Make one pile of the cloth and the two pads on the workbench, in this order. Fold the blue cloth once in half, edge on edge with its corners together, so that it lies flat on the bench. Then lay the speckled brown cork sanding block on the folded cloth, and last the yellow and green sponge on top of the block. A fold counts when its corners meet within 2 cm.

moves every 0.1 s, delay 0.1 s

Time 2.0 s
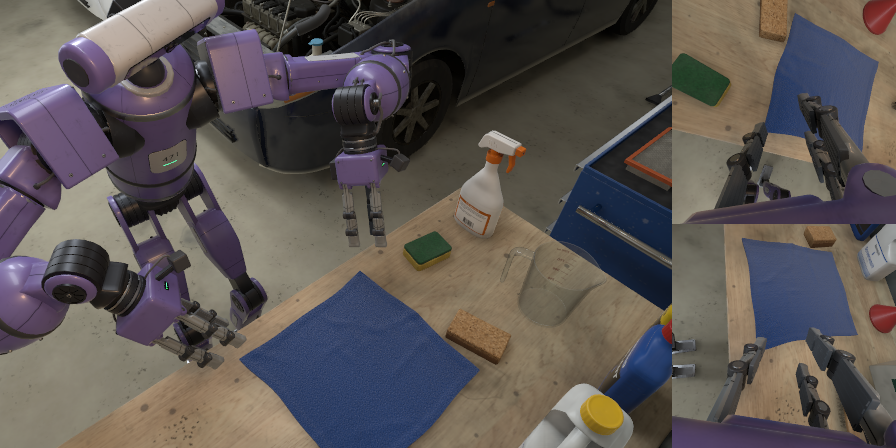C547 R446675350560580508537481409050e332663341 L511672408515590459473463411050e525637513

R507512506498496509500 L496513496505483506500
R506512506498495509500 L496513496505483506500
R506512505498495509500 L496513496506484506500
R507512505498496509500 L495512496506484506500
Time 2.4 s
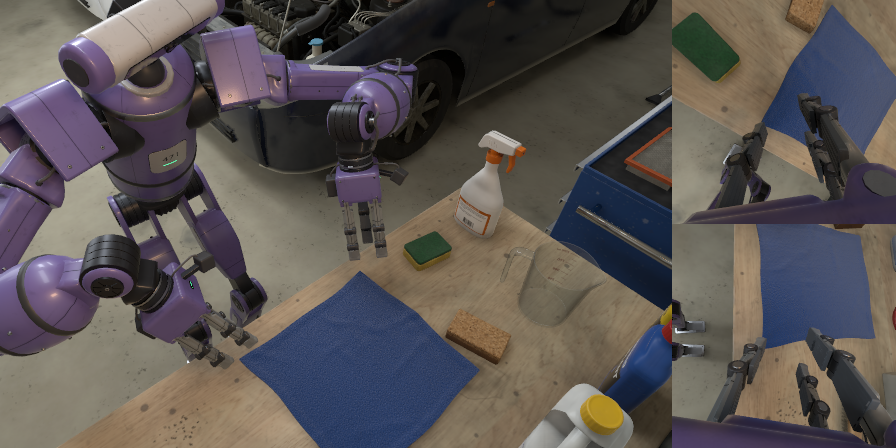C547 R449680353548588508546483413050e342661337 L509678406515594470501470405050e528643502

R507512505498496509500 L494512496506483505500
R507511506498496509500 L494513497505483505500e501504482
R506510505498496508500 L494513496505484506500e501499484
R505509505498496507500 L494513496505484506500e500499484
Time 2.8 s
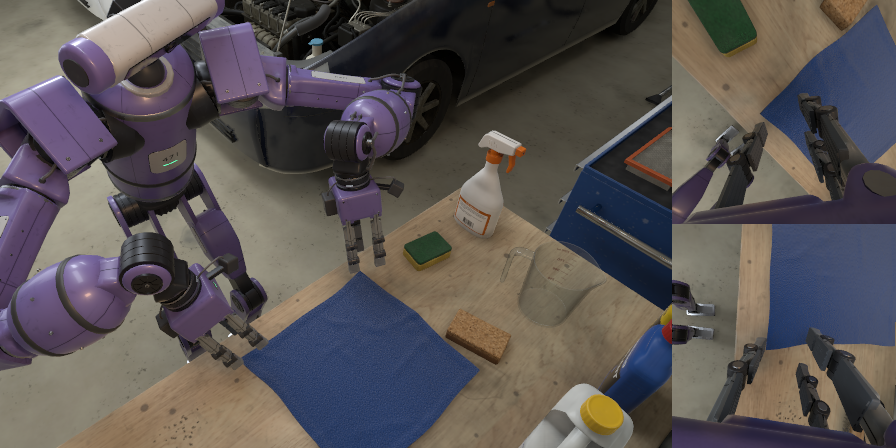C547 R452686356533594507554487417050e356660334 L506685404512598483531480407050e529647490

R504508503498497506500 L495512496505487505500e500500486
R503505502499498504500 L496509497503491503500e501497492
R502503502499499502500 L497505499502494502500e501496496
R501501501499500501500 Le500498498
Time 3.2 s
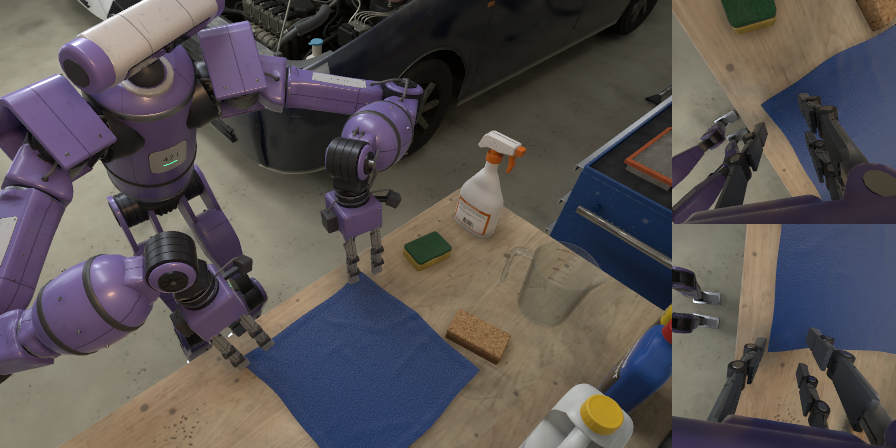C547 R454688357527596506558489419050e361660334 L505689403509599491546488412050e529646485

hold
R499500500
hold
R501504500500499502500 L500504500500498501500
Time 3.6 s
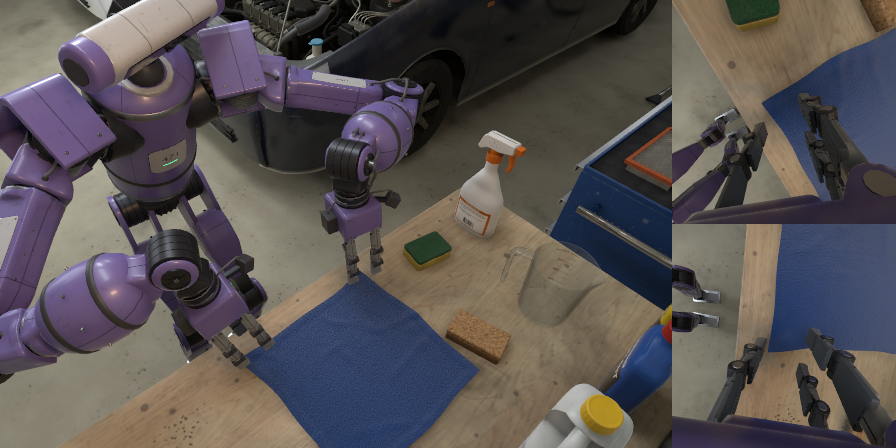C547 R453688357526596505558489419050e361660334 L504689403508599491546488412050e529646485

R503510501499497506500 L501510500502494502500
R505516502497495510500 L501517500504489504500
R506521503496493513500e528491497 L501522499504486505500
R505522503497494514500e527485496 L500522500504487505500
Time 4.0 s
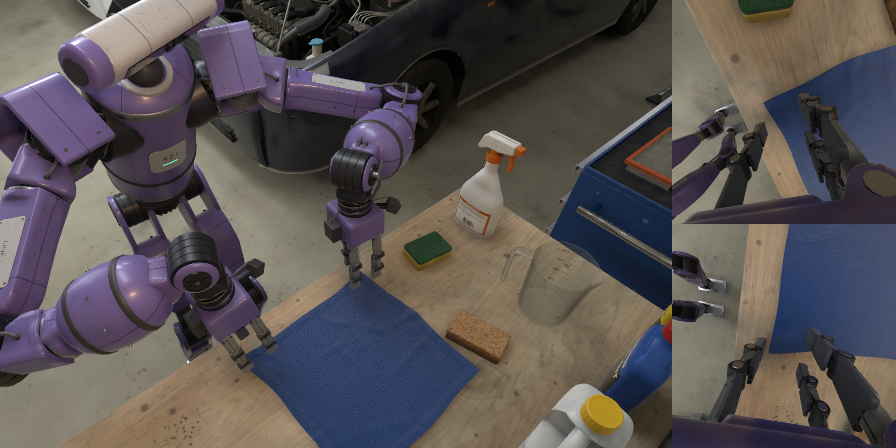C547 R455695358512599503565494424050e370659333 L505695403504600496560495420050e528650484

R503519502497495512500e523484496 L500518500504489504500
R501516501498496507500e514491498 L500515500502492502500
R501514500499498503488 L500514500501496501488
R501509500500500500500 L500510500
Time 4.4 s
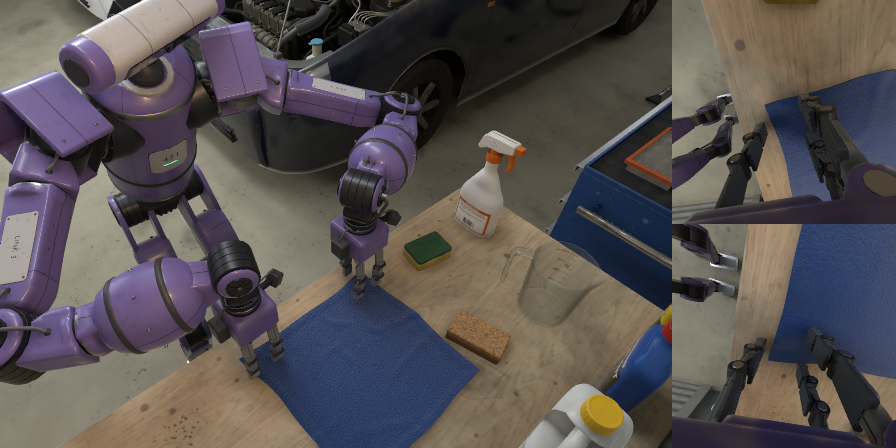C547 R456702358500600500569500428050e377655333 L505702403500600500569500428050e528653483

R501504500500500499476 L500505499500501500476
R501501499500500500500 L501501499
R501502499500500500471 L501501499500500500465
R501502499 L502502499
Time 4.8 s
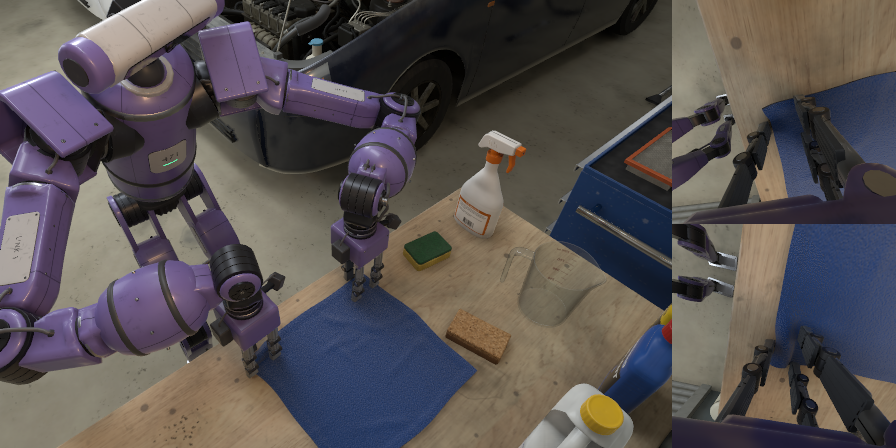C547 R457704358500600500569499428016e377656333 L505704402500600500569500427022e527655483

R500502499500500500492 L501502499500500500490
R501502498500500501493 L501502499500500500493
R501503498 L501503499500500500494
R501502499500500500495 L501503499
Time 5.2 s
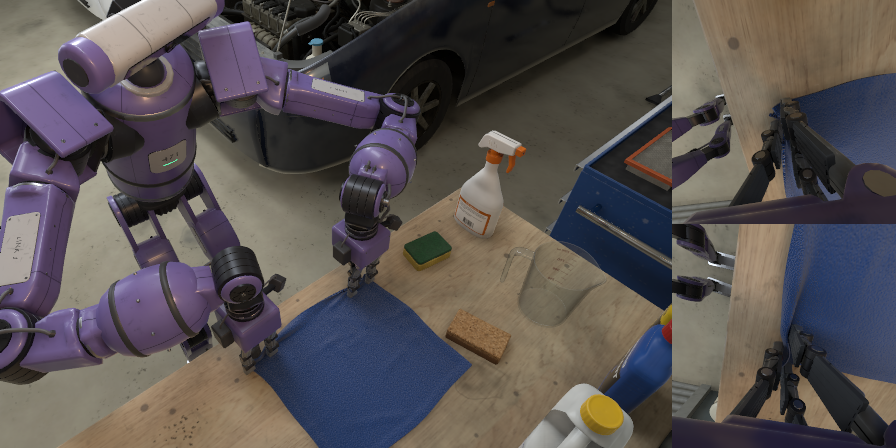C547 R457704357500600500569500428005e377656333 L506704402500600500569500428005e527655483

hold
R500502499
R500502499
hold
R502494497498500499500 L503495497498500498500
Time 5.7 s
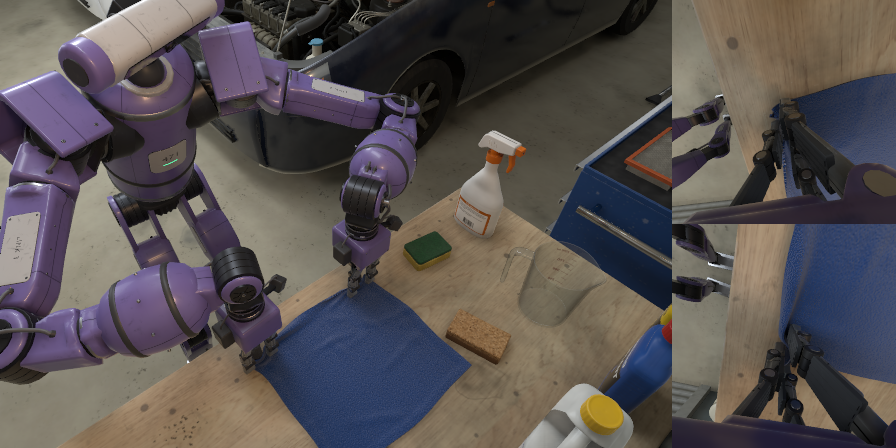C547 R457705357500600500569499427000e377656333 L506704402500600500569500428004e527655482

R505483493495501496500 L506483493495501496500
R510470487492501493500 L512470488492501493500
R515462482490501491500 L517462482490501490495
R521463477488501490500 L522463476488501489500
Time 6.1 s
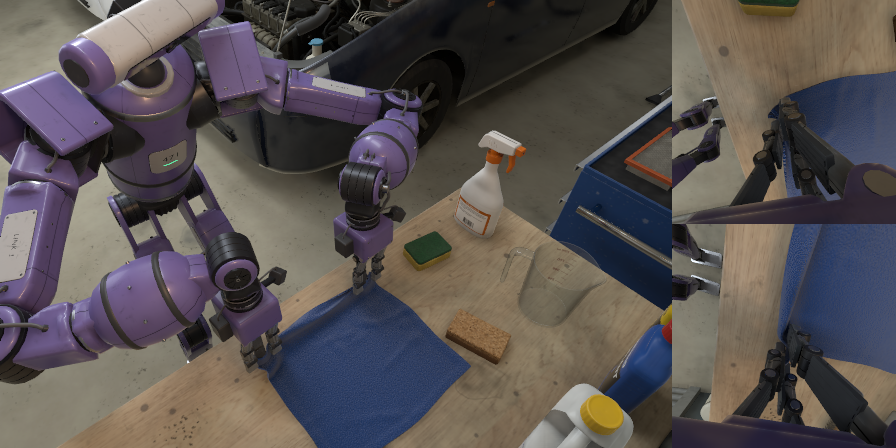C547 R462693352511599489567485427000e378650332 L511693396510599489567485428004e528650482

R525470472487501490500 L527470471488501489500
R525479472489501491500 L527479472489501491500
R521487476491500493500 L522487477492501493500
R512493485494500496500 L514494487495500495500
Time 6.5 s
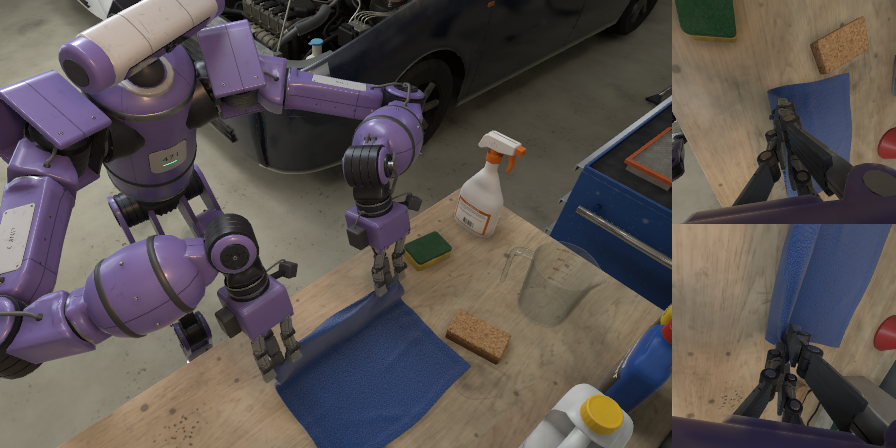C547 R472683343523594475563467430000e380646331 L521683386522594475563467430000e529647481

R504498494 L506498495
R500500498
hold
hold
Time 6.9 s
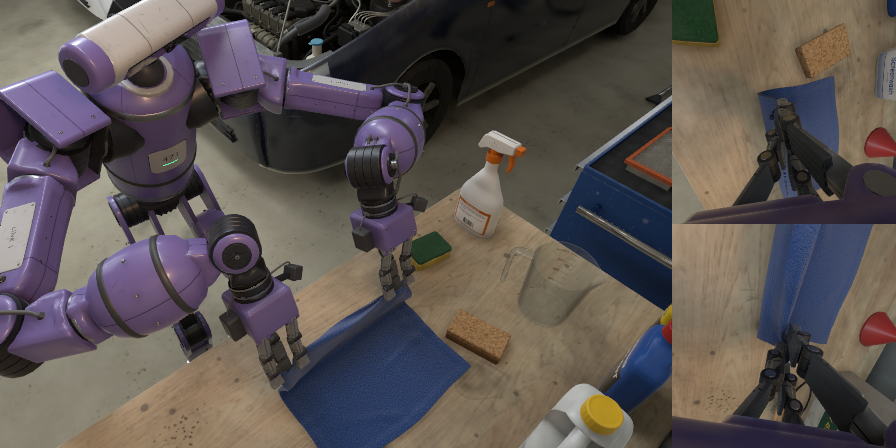C547 R474682340525593472562463431000e381645331 L523682384525593472562463431000e529646480

hold
R504503494497501498500 L506503495497500497500
R510506487494501495500 L512506487494501495500
R516510480491501493500 L519510480491501493500
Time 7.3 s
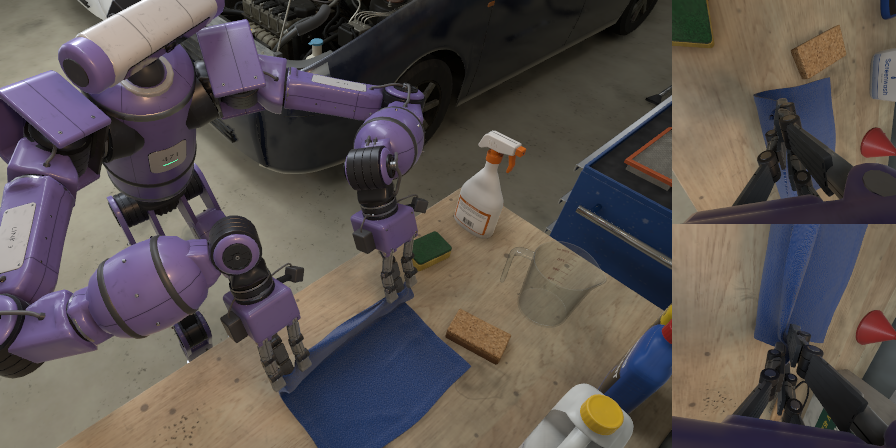C547 R477683338529590468560457432000e381646331 L526683381528590468560457433000e529648480

R520513475488501491500 L524512475489501491500
R520515476487501490500 L524515475488501490500
R517517479488500490500 L521517478488500490500
R513524483492500494500 L517524483492500493500
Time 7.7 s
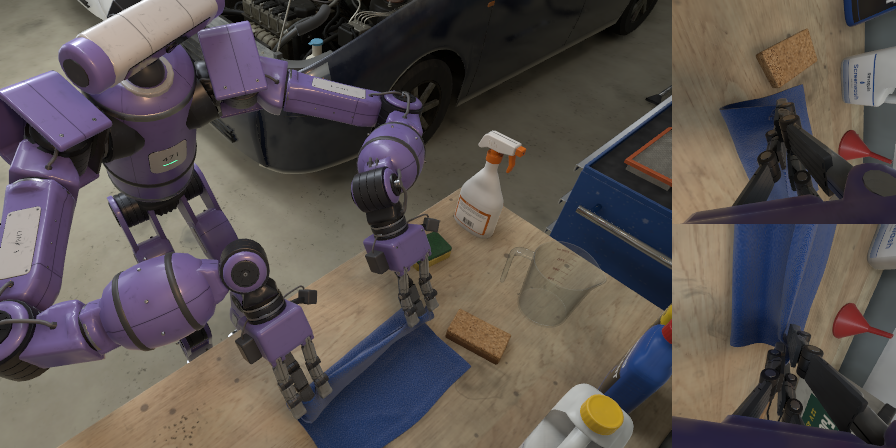C547 R486689328541579454552438441000e381651332 L536689371540579453552439441000e527654481

R510530486 L513530487
R507528490499500499500 L510528491
R503521494500500499530 L506521496500500499530
L502511500
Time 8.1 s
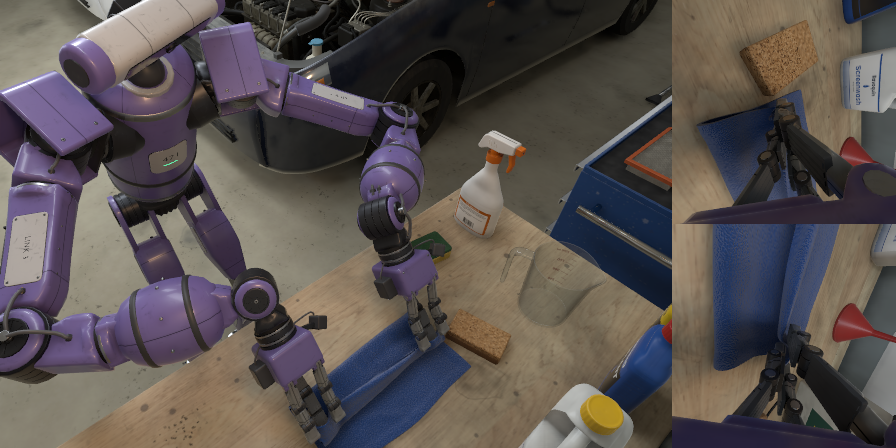C547 R490699324542577452550436442000e382656334 L540699366542577451550436442000e526659480

hold
L501501501
hold
R501501500
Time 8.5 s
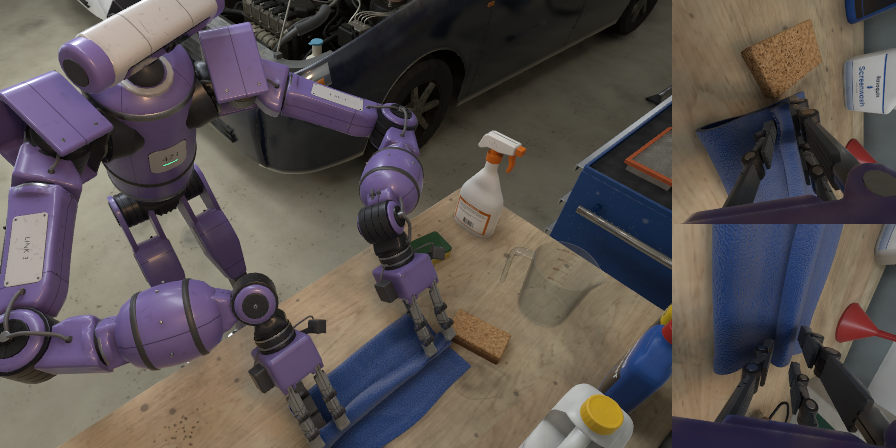C547 R489700324543576452550436442030e381657334 L540700366542576451550436442030e526660480

hold
hold
hold
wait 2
R499491501 L498487502
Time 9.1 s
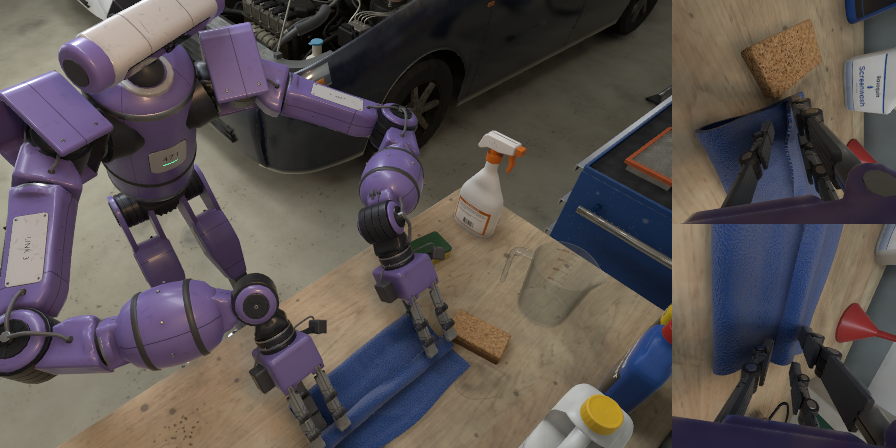C547 R489700324542577452550436442030e381657334 L540700366542576451550436442030e526660480

R497482503500500500540 L498475504500500500540
R493475504501501499540 L501471503502503498540
R488475504504502498540 L504476503505507496540
R486480502508502496540 L507483501508509493540
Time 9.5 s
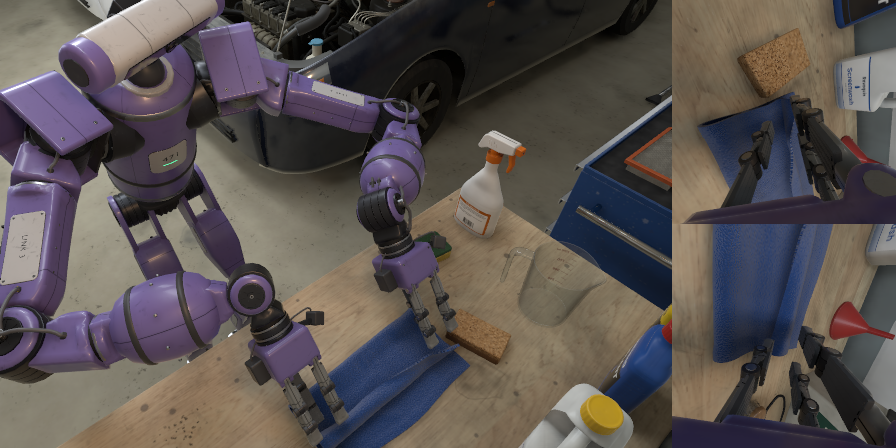C547 R488693325543577452549436441030e380654333 L540692368542577452548436440030e527656480

R483487500511503495540 L508490500509511492540
R481491500512504494536 L508494499509512492540
R481491500512504494500 L509495500509512491533
R480492501512504494500 L510496501509512491500
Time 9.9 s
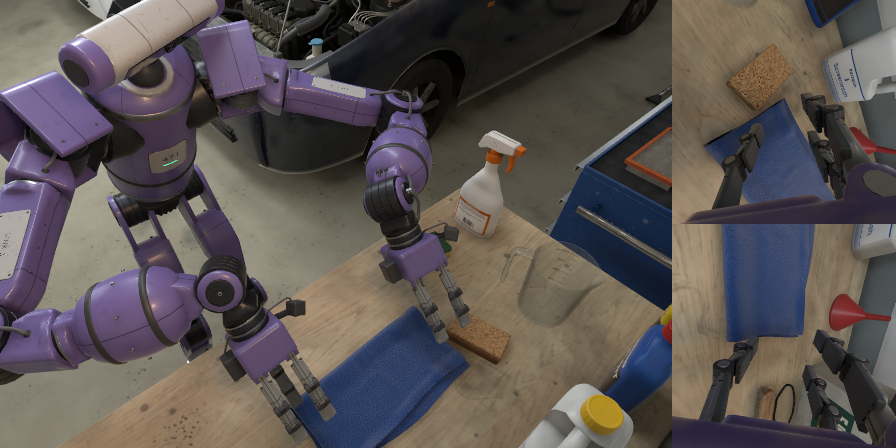C547 R479686325547580463541443428070e368651331 L544686368543578455528441424078e529648478

R480492500512503494500 L512497500509512491500
R480493500512503494500 L514498500509512491500
R480492500512504494500 L515499500509512491500
R480492501512504494500 L517499500509511491500
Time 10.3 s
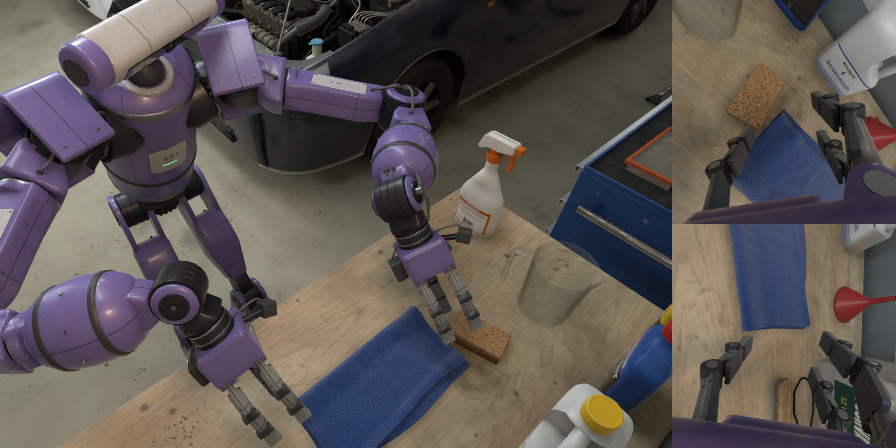C547 R470683325552582476532455417085e355650331 L549685368546579458505451413082e529645478

R480492500512504494500 L517499500509511491500
R480492500512504494500 L516500500509512492500
R480491500512504494500 L515501500509512492500
R480491501512503494500 L514501500509511491500
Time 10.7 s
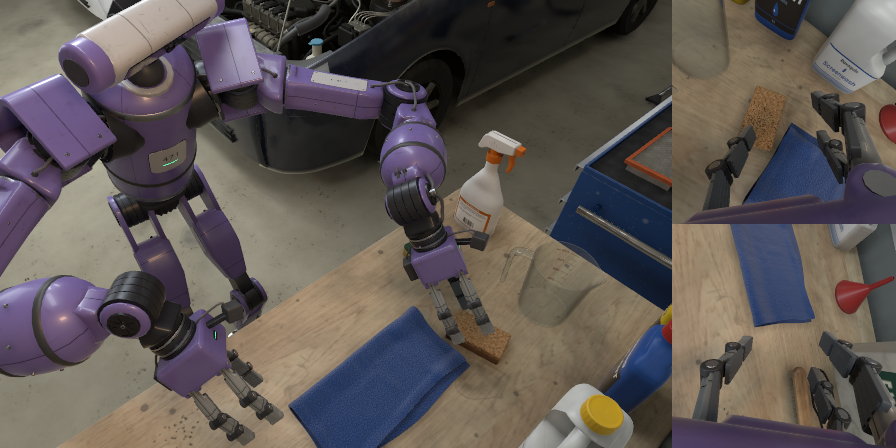C547 R462679325557581486524467409085e345648333 L556685369548579461485464408082e529642477

R480492501512503494500 L514502501509511491500
R480492500512504494500 L513503500509512491500
R480491500512504494500 L512503500509512491500
R481492500511503494500 L510504500509512491500
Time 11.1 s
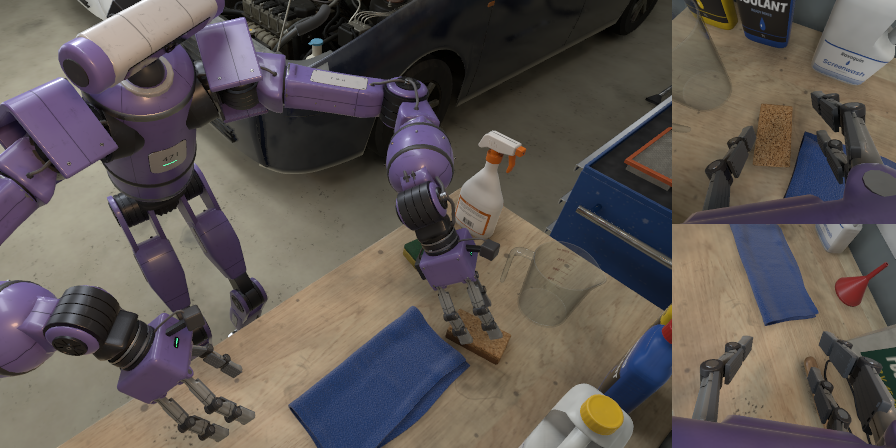C547 R453675325564577497516483403085e332645336 L562686369551578464465480408082e530640476

R482493500510503494500 L510504500508511492500
R487494500509503496500 L508504500507508494500e500495498
R491496500506502498500 L506503500505506495500
R496499500503501499500
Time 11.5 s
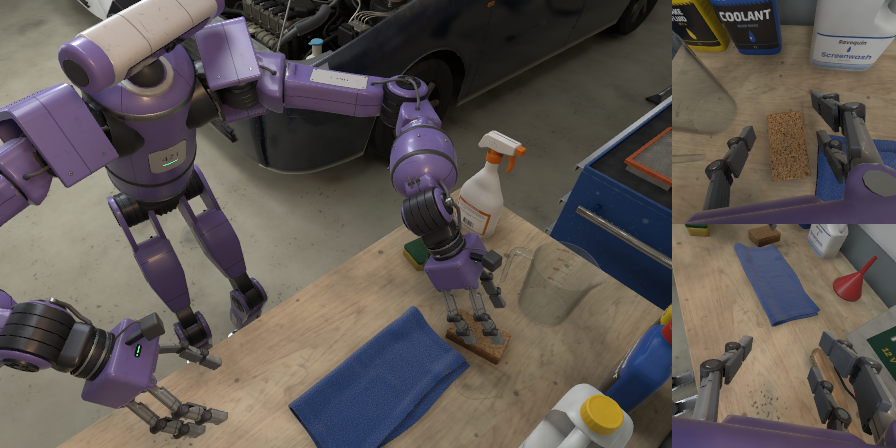C547 R446672325570572506511498401085e322642340 L566688369554577465449497414082e530639475

R499500500
hold
hold
L502508498500501500500
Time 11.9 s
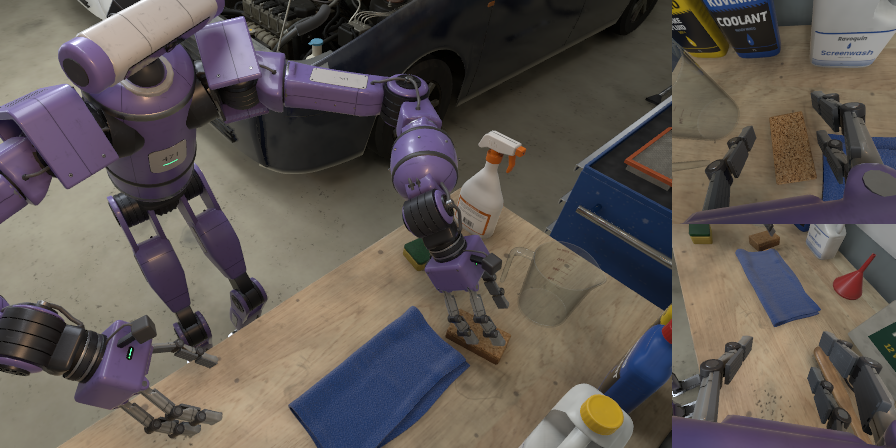C547 R445671325570571507510500400085e321641341 L567688369555576465447500415082e530639475

L504517496
L504520496500501500500
L503518496
L501516498
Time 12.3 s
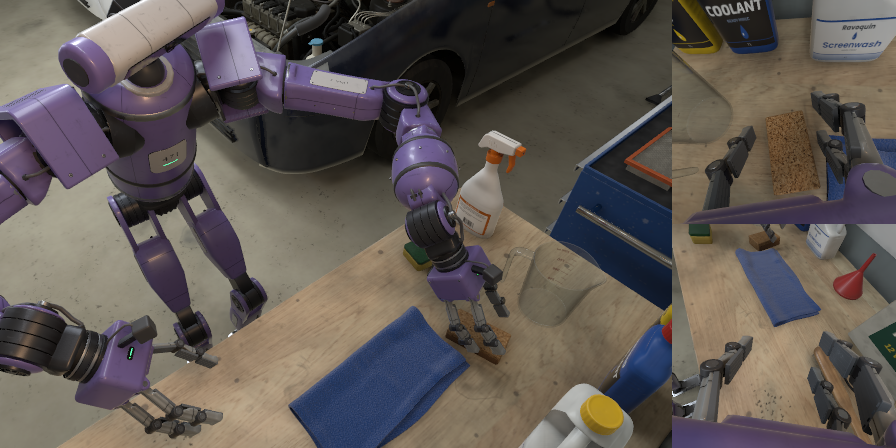C547 R445671325570571507510500400085e321641341 L569696367554576465446500416082e529642473

L500514500500500500470
L501508500
L500504499
hold
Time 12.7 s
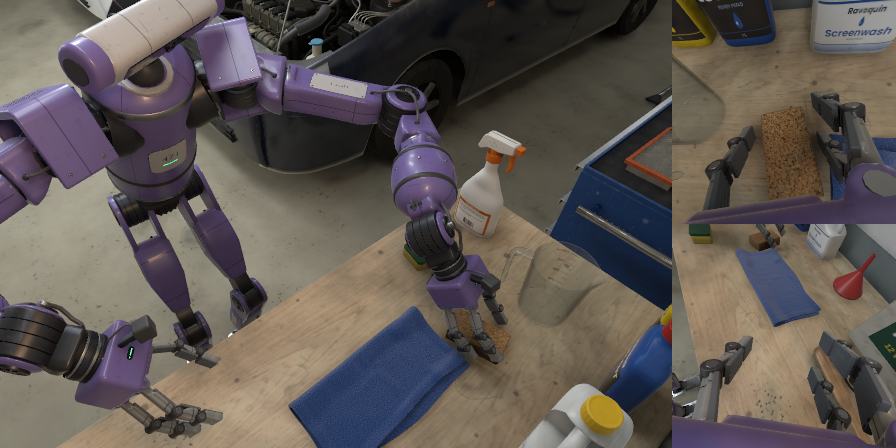C547 R445671325570571507510500400085e321641341 L569700367555576465446500416080e529644473

hold
hold
hold
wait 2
L499487500
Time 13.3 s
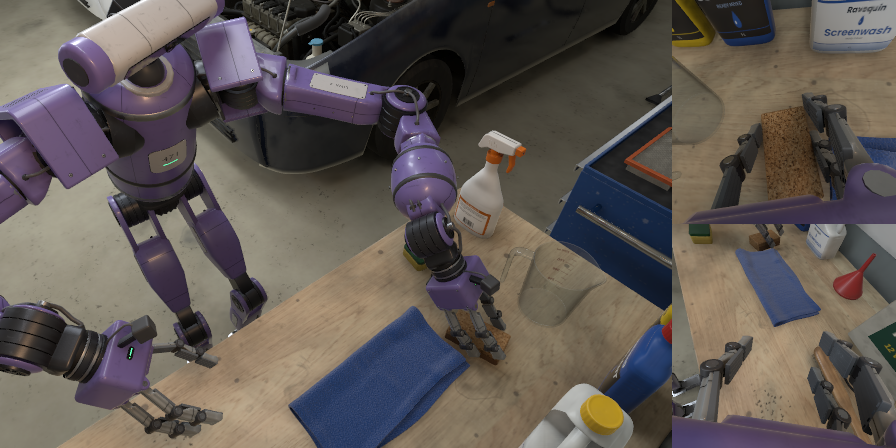C547 R445671325570571507510500400085e321641341 L569700367554576465445500416060e529644473

L497475499
L497471498
L497476499
L499485499
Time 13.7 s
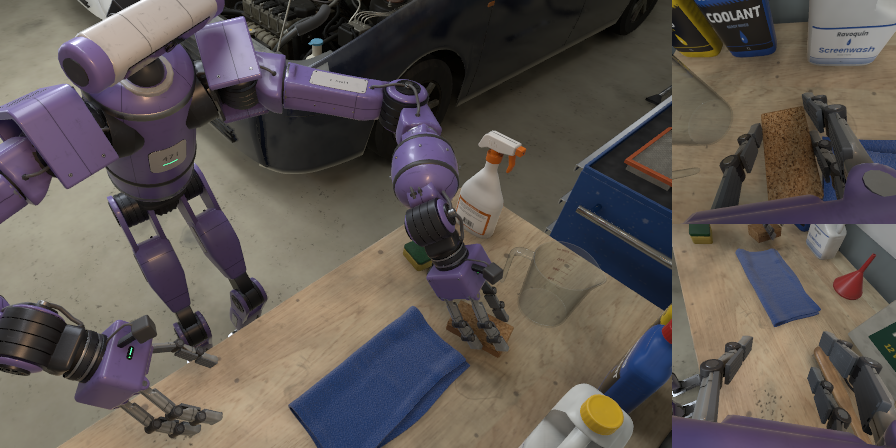C547 R445671325570571507510500400085e321641341 L568690367554576464445500416060e529641473

hold
hold
hold
L488498495500502500500
L476496489500505500500
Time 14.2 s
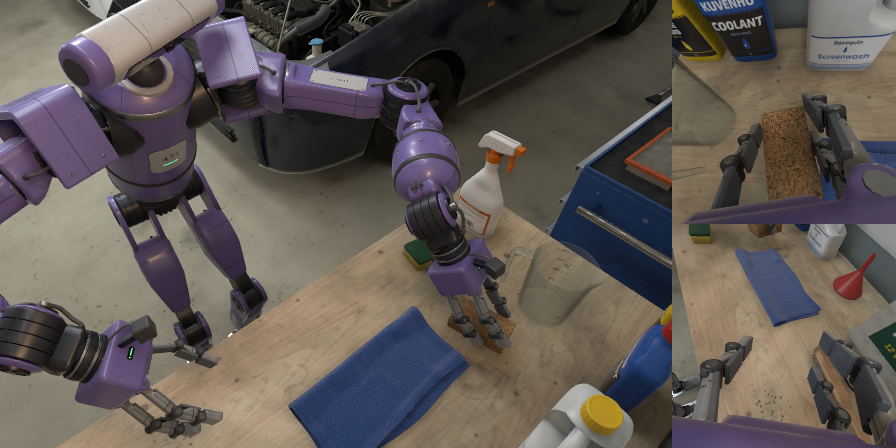C547 R445671325570571507510500400085e321641341 L567688366554576465445500416060e529639472

L466495483500506500500
L460496480500507500500
L457499478500507500500
L457501478500507500500
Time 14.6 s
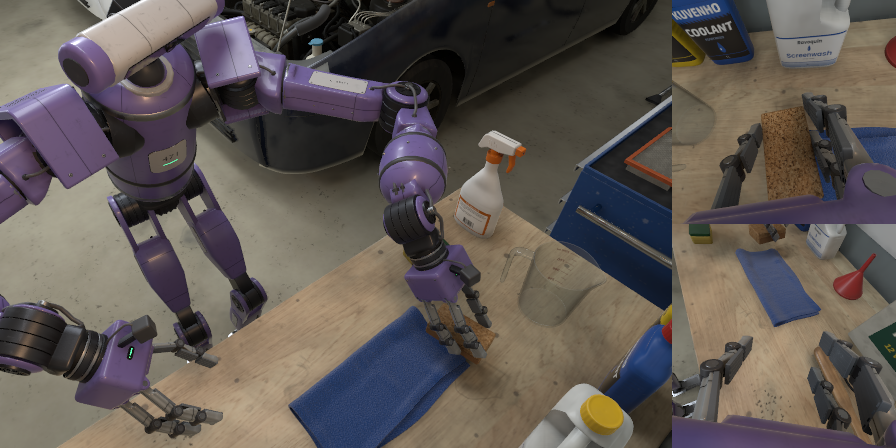C547 R445671325570571507510500400085e321641341 L552686358551576459437500422060e528640466

L456503478500507500500e494503478
L455504478500507500500
L456505478500506501500
L458507479500506501500
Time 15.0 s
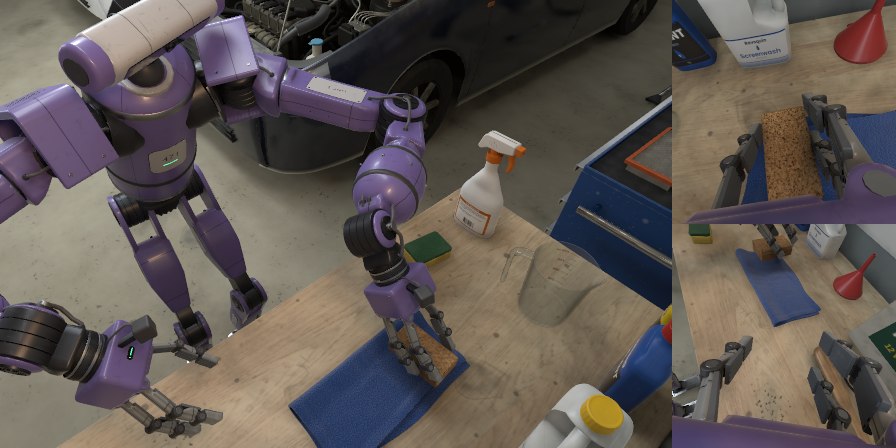C547 R445671325570571507510500400085e321641341 L535687349547576455430500428060e526642458

L466513484500506500500
L476518489500505500500
L488519494
L497516498500500500519
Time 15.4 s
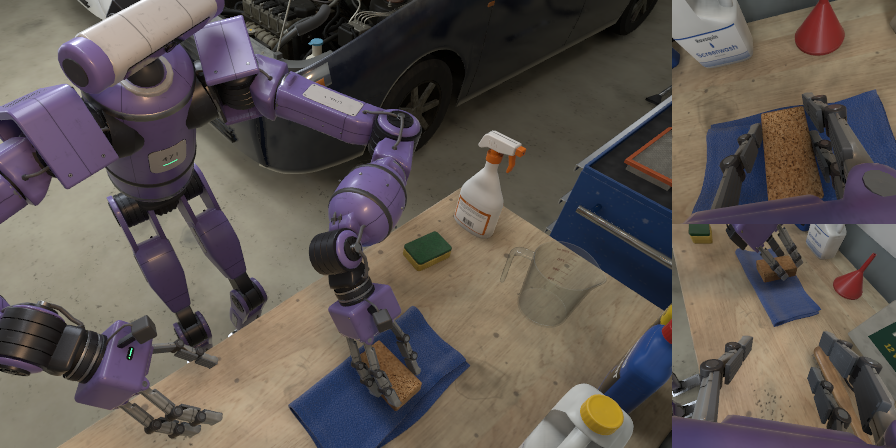C547 R445671325570571507510500400085e321641341 L519694340542576451424500434060e523647449

L500509500
L500503500
hold
hold
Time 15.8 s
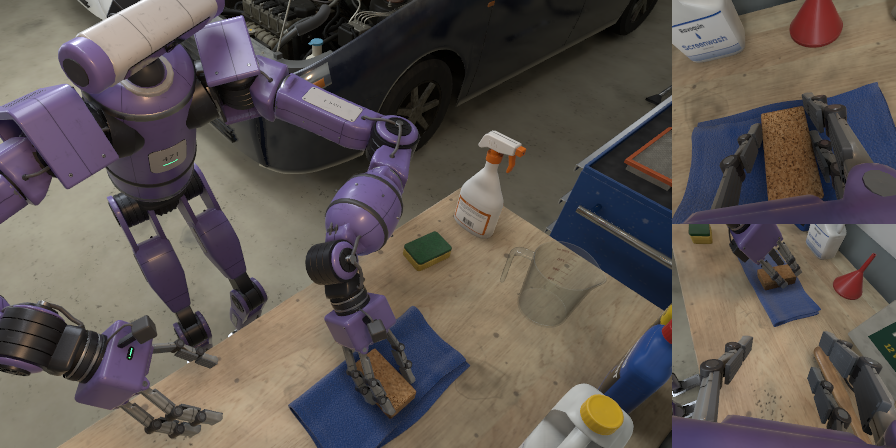C547 R445671325570571507510500400085e321641341 L519697340543576451425500434067e522649449

hold
hold
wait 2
L499488503
L498475506500500500504
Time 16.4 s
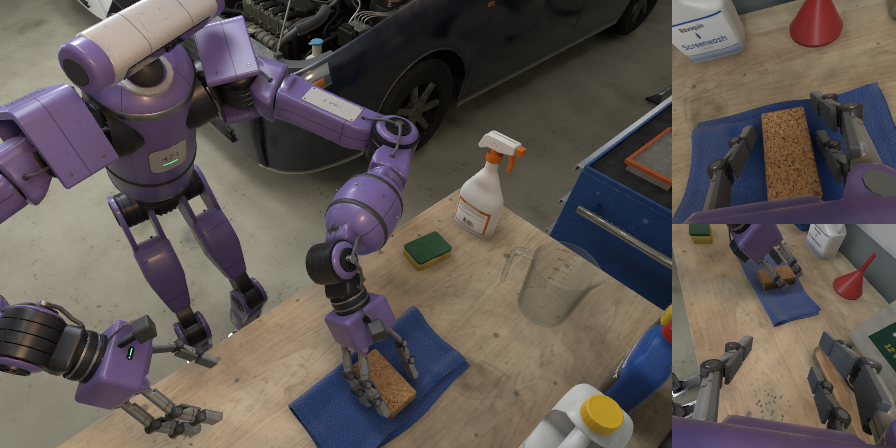C547 R445671325570571507510500400085e321641341 L519697340543576451425500434080e522649449

L501470514500495500500
L506474523500489500500
L509481527500485501500
L511488528501483501500
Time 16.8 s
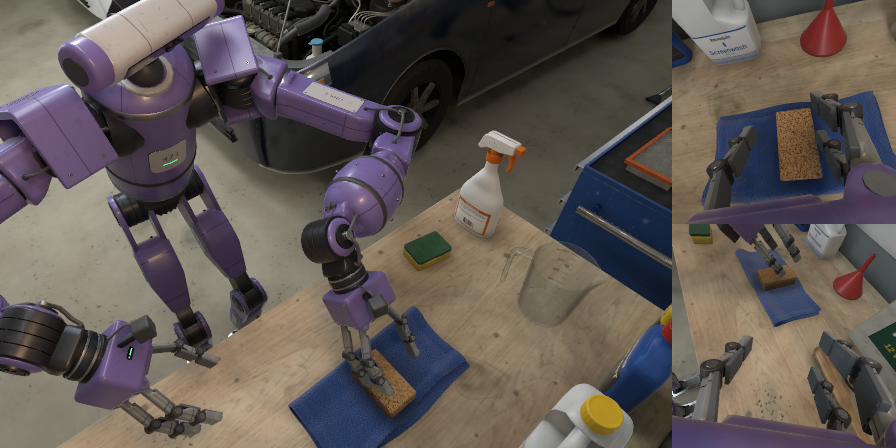C547 R445671325570571507510500400085e321641341 L520686346546576454430500429082e524643452

L511493530501482501500
L512495532500482501500
L514497536501481500500
L515498540501481500500
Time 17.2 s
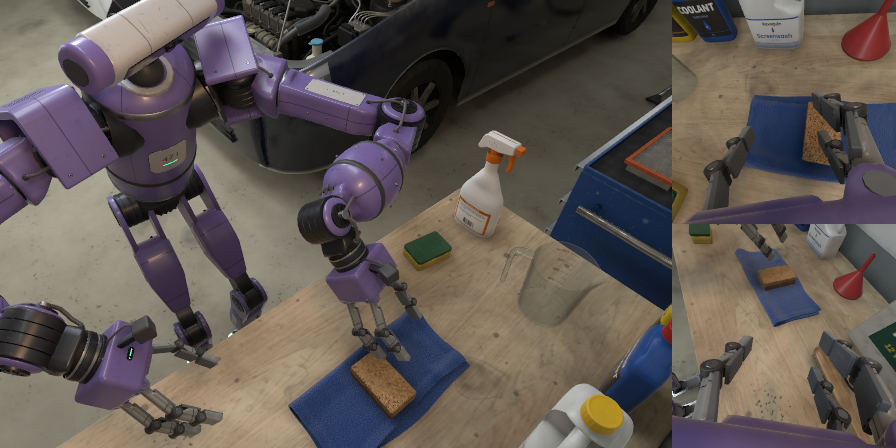C547 R445671325570571507510500400085e321641341 L524681360555577467451498413084e526641456

L517499543501482501500
L517500544501482501500
L516500542501481501500e505491518
L515501539501481501500e505482516
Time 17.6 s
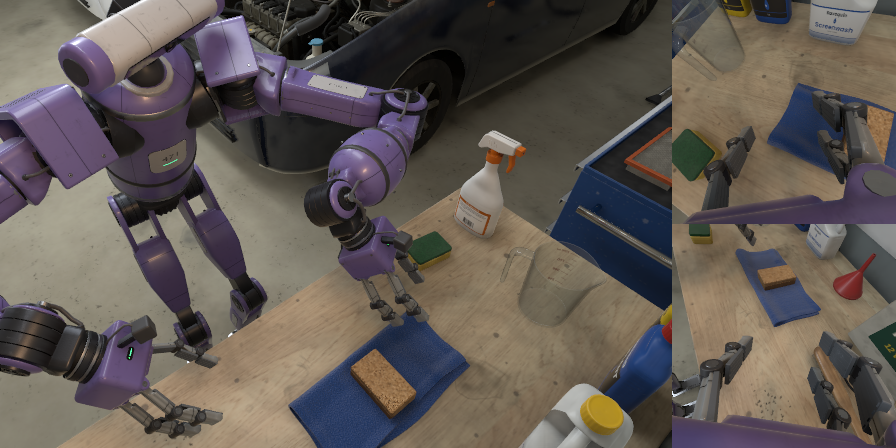C547 R445671325570571507510500400085e321641341 L530681378561577484476498403084e528640464

L515501539501482500500e505472518
L515503541501482500500e504472519
L515502540501481501500e503478519
L514505539501481502500e502484519
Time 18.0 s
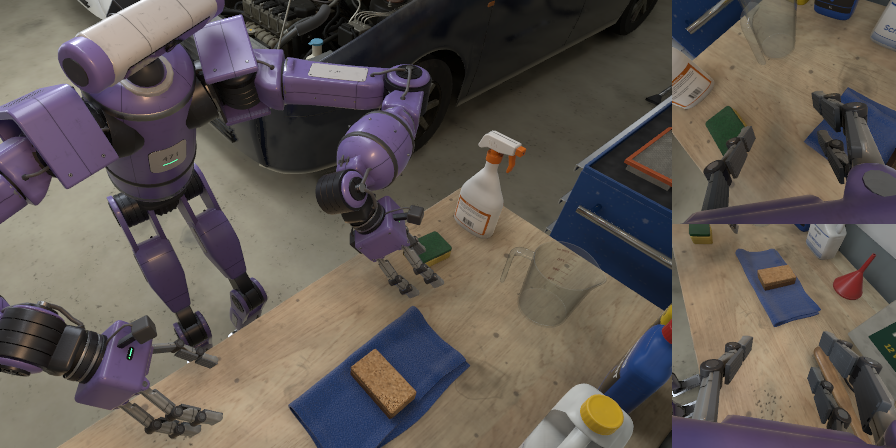C547 R445671325570571507510500400085e321642341 L537681398563578504507499400084e530628475

L513506536500482501500e501490517
L512509534501482501500e501497515
L511510532501482501500e501499514
L511510529500483501500e500493512
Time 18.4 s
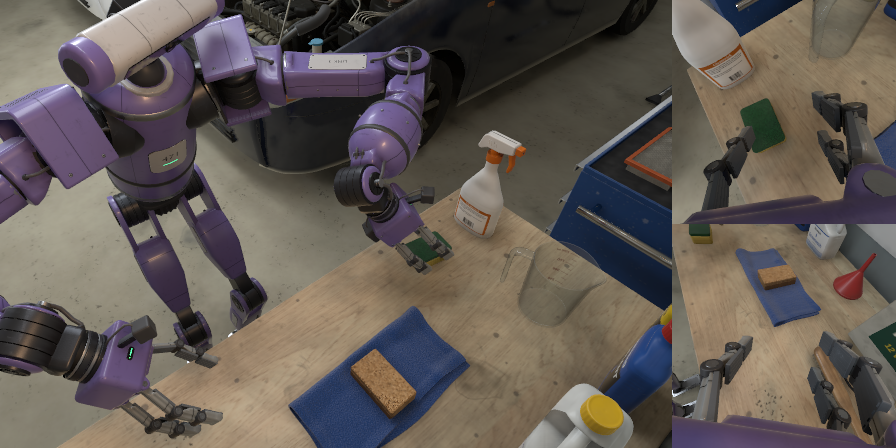C547 R445671325570571507510500400085e321641341 L541684413559579519531499405084e530626481

L508510524501487501500e500494509
L506506517501491500500
L503504509500495500500
hold
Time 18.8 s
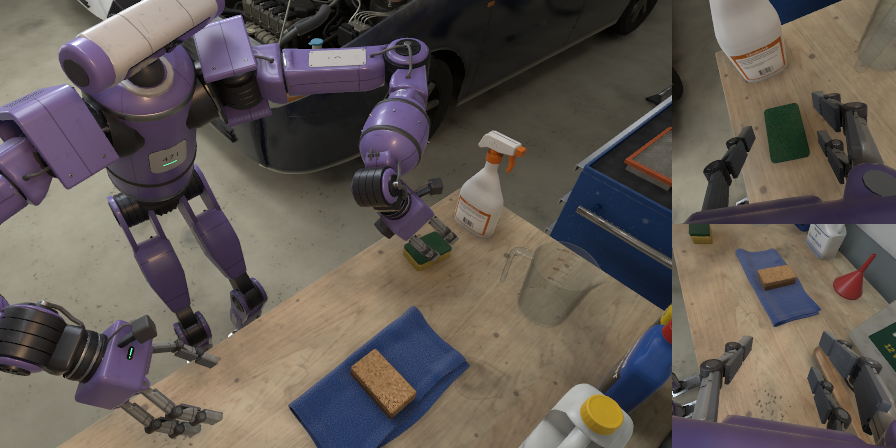C547 R445671325570571507510500400085e321641341 L544688424553579531551500414084e530624486

hold
hold
L503508501
L506516503500501500500
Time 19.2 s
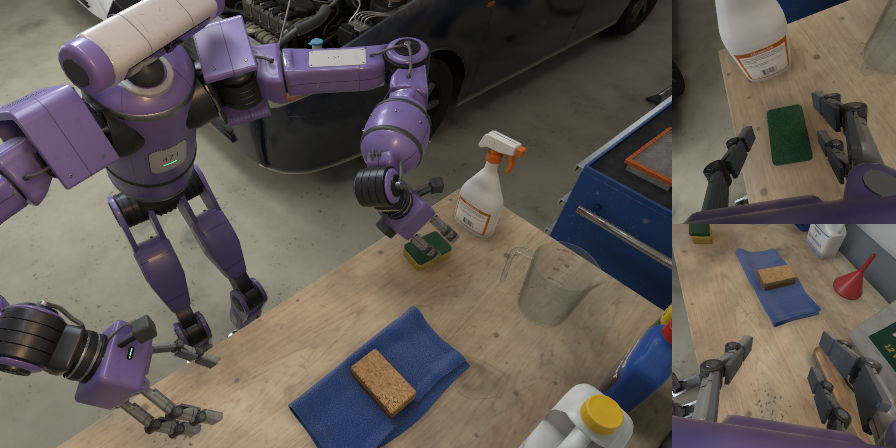C547 R445671325570571507510500400085e321641341 L545690424553579531551500414084e530625486

L506520503
L505518502
L502516502
L501513500500501500465
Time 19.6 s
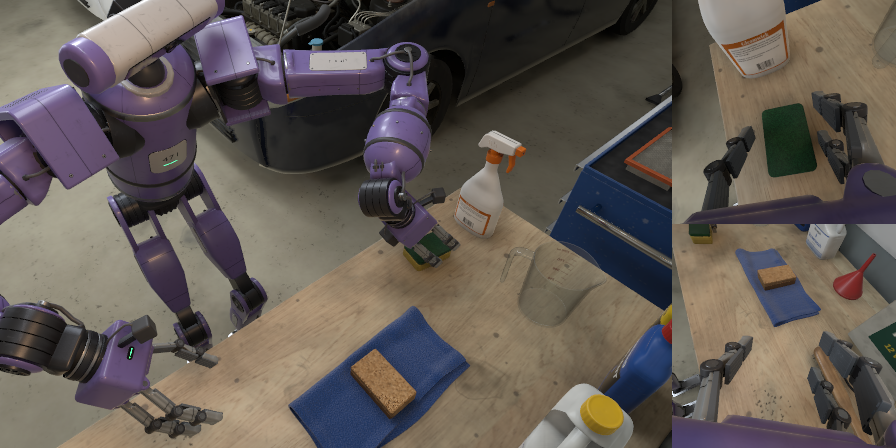C547 R445671325570571507510500400085e321641341 L547697426553579531551500414084e530627487

L500509500
L500504500500500500500
hold
L500500500
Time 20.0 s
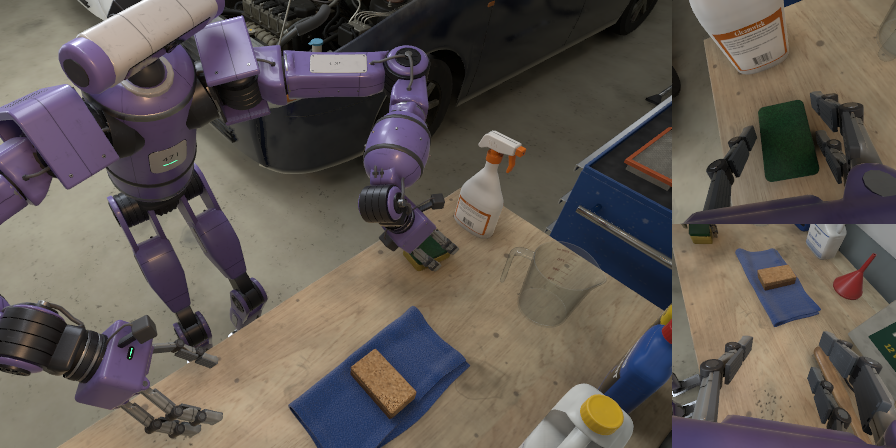C547 R445671325570571507510500400085e321641341 L547700426553579531550500414073e530629486

hold
hold
hold
hold
L499488499
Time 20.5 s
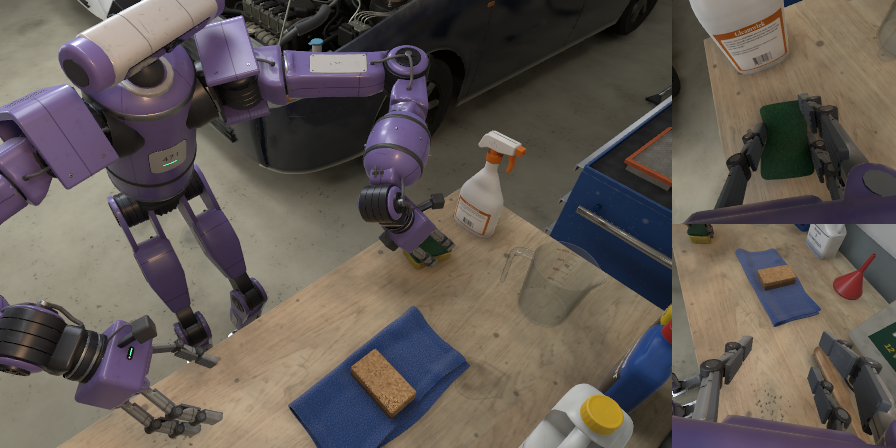C547 R445671325570571507510500400085e321641341 L547700425553579531550500414050e530629486

L499476497
L499472497
L499476498
L499485498
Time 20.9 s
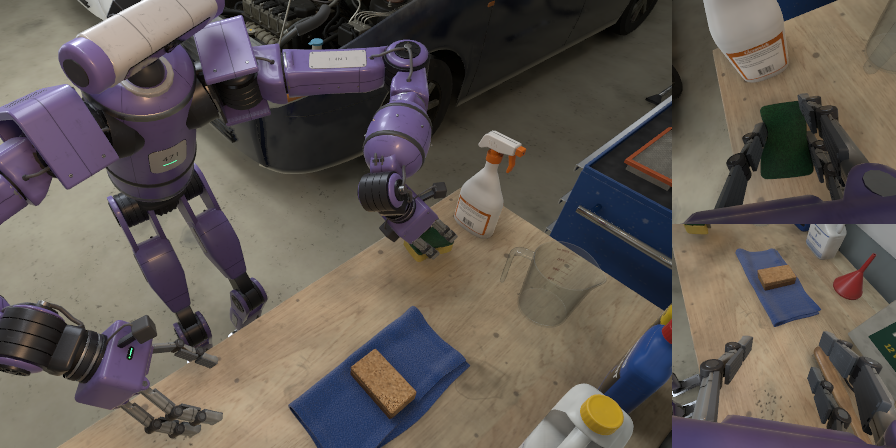C547 R445671325570571507510500400085e321641341 L547690424553579530550500413050e530626487

hold
hold
hold
L497497492500504500500
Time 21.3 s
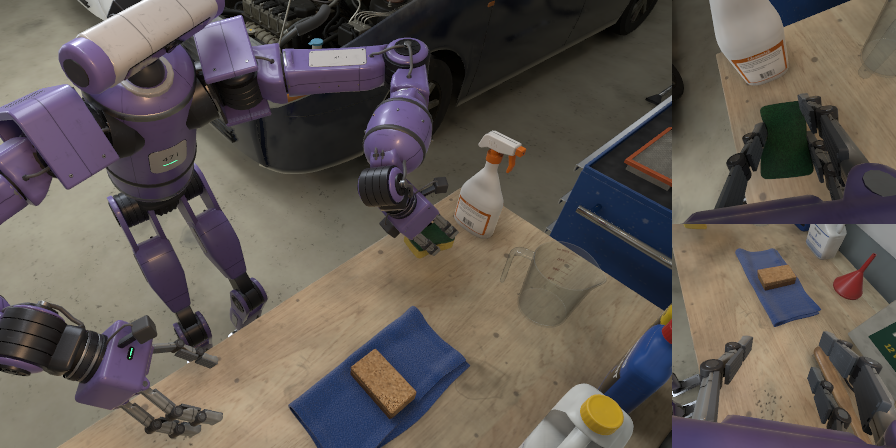C547 R445671325570571507510500400085e321641341 L546688424553579531550500414050e530624487

L493495482500509500500e500497491
L489493473500514500500e499497484
L487492467500517500500e499498483
L486491465500518500500
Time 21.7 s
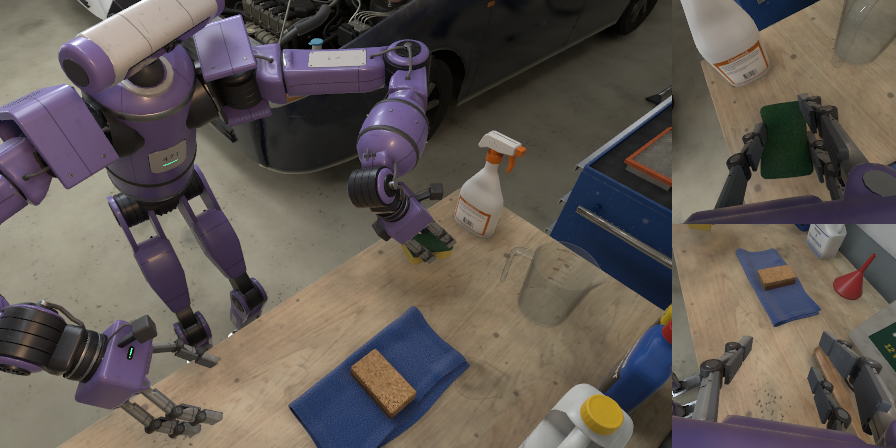C547 R445671325570571507510500400085e321641341 L543685413558579520532500405050e530623481

L486492465500518500500
L486494465500518500500
L486495464499518500500
L486496465499518500500
